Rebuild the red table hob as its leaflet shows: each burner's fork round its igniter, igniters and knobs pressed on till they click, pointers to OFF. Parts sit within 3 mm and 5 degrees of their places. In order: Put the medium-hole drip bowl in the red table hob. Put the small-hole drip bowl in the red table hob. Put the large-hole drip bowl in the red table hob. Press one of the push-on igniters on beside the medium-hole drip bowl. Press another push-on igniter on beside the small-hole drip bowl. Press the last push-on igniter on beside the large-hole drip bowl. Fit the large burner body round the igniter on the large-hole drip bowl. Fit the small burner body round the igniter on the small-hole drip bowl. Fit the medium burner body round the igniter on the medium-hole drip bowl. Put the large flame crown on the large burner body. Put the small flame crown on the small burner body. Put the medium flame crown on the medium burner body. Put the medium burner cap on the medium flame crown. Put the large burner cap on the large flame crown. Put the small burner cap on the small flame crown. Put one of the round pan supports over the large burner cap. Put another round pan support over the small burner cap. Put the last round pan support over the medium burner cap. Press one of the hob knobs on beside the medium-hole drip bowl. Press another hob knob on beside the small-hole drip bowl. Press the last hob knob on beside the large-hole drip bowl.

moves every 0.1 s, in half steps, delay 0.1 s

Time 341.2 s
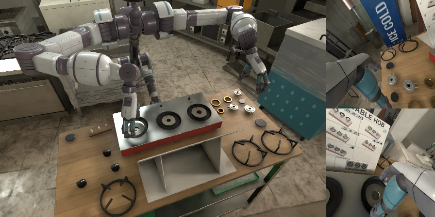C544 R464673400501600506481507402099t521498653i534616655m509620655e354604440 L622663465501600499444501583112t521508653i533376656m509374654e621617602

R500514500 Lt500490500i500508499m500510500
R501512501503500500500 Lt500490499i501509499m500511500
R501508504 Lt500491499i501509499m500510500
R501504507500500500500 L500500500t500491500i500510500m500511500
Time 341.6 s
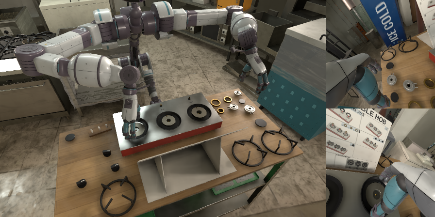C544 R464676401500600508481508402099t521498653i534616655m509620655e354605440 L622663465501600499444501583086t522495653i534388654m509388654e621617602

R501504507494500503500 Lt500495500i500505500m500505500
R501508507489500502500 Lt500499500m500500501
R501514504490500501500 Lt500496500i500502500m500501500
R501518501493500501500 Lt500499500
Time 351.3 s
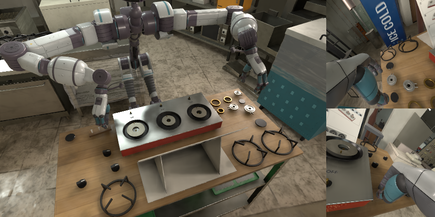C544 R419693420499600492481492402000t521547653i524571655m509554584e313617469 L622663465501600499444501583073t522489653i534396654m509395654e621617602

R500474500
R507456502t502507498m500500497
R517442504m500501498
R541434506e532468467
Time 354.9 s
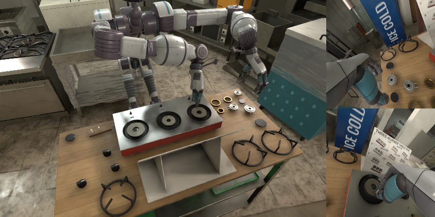C544 R543672439500599488481488402000t522547653i524571655m509555579e443588440 L622663465501600499444501583073t522489653i534396654m509395654e621617602

R500514500
R500508500
hold
hold
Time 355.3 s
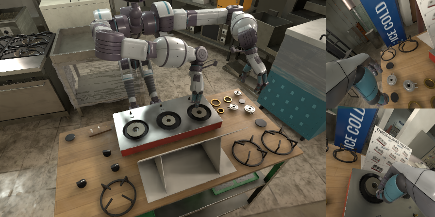C544 R543675439500599488481488403000t522547653i524571655m509555579e444590440 L622663465501600499444501583073t522489653i534396654m509395654e621617602

R500500500t502509497i501491497
R500502500t503515495i502486495
R500504500t503518493i503482493
R500504500
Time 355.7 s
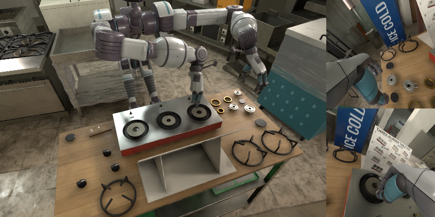C544 R543675439500599488481488403000t522547653i524571655m509555579e444590440 L622663465501600499444501583073t522489653i534396654m509395654e621617602

Rt503518494
R500502500
R501504501m500500499
hold
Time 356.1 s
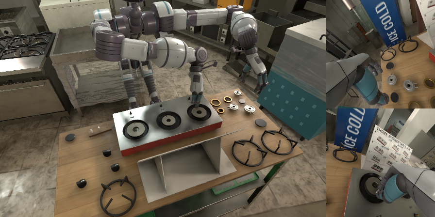C544 R543676439500599488481488403000t522547653i524571654m509555579e444590440 L622663465501600499444501583073t522489653i534396654m509395654e621617602

R500506500
R500510500
R500512500
R500516500
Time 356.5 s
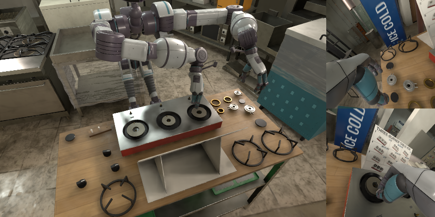C544 R543676439500599488481488403000t522548653i524571654m509555579e444590440 L622663465501600499444501583073t522489653i534396654m509395654e621617602

R500518500
R500520500
hold
hold
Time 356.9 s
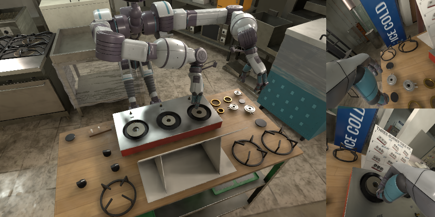C544 R543677439500599487481488403000t522548653i524571655m509555579e444591439 L622662465501600499444501583073t522489653i534396654m509395654e621617602

hold
R501506499
R501496499
R501494499
R500492500
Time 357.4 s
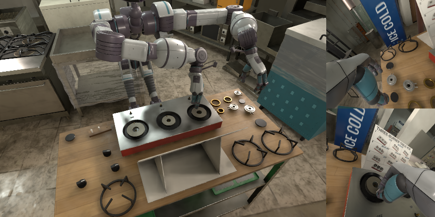C544 R543676439500599488481488403000t522548653i524571655m509555579e444590439 L622663465501600499444501583073t522489653i534396654m509395654e621617602

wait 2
Rt502513495i502486495
Rt501504499i501495499
Rt500499500i500501500
hold
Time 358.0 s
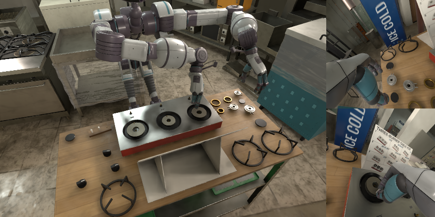C544 R543676439500599488481488402000t521547653i524572655m509555579e444590440 L622663465501600499444501583073t522489653i534396654m509395654e621617602

hold
Rt501500500i500500499
R500500500t500497500i499502500
Rt500491500i499507500m500499503
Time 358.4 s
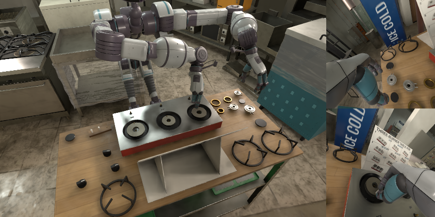C544 R543675439500599488481488403000t522545653i524574655m509555579e444590440 L622663465501600499444501583073t522489653i534396654m509395654e621617602

Rt500491500i499508500m500500505
Ri499504500m500497507
Rm500499508
Ri500499500m500501505
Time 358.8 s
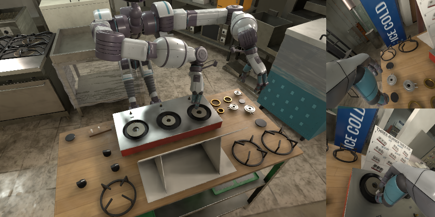C544 R543675439500599488481488403009t521537653i523581655m509553586e444590440 L622663465501600499444501583073t522489653i534396654m509395654e621617602

Rm500502504
Ri500499500m500500503
Rm500500503
Rm500500503
